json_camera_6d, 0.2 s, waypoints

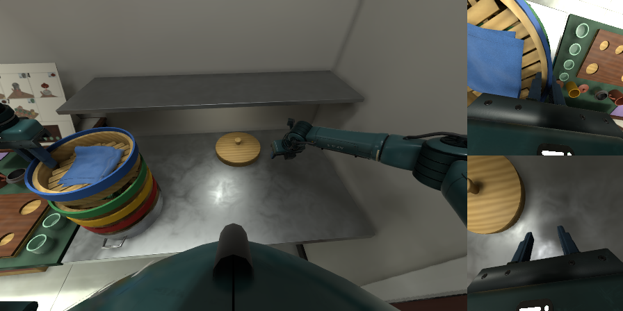R 194 -2 729, -7 31 95, 99 -12 11, 48. L -493 20 451, 0 69 72, -100 5 -5, 14. Base. Head 0 46. Camera 610, 0 -70 -72
{"right": {"position": [0.194, -0.002, 0.729], "rotation": [-0.150, -0.941, 0.302, 0.986, -0.123, 0.109], "gripper": 0.048}, "left": {"position": [-0.493, 0.020, 0.451], "rotation": [0.074, 0.720, -0.690, -0.997, 0.052, -0.053], "gripper": 0.014}, "base": [0.000, 0.000, 0.000], "head": [-0.001, 0.800]}

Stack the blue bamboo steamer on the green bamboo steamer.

{"right": {"position": [0.194, -0.002, 0.728], "rotation": [-0.150, -0.941, 0.302, 0.986, -0.123, 0.109], "gripper": 0.048}, "left": {"position": [-0.494, 0.020, 0.451], "rotation": [0.075, 0.721, -0.689, -0.997, 0.056, -0.049], "gripper": 0.000}, "base": [0.000, 0.000, 0.000], "head": [0.002, 0.798]}
